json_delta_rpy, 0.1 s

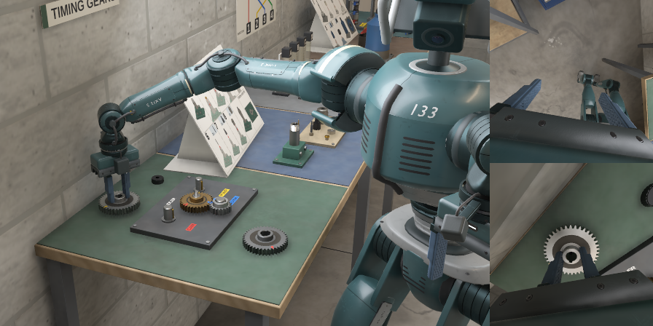R 433 -616 34, 0 1 -100, -100 -8 0, 31. L 318 343 287, 0 0 -100, 0 -100 0, 110. Base. Camera 930 754 789, -49 -76 -42, -84 54 0

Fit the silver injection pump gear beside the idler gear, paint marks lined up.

{"right": {"position": {"x": 1.6, "y": 15.1, "z": 13.6}, "rotation": {"roll": -0.2, "pitch": -0.1, "yaw": 3.6}, "grip": 0.00}}
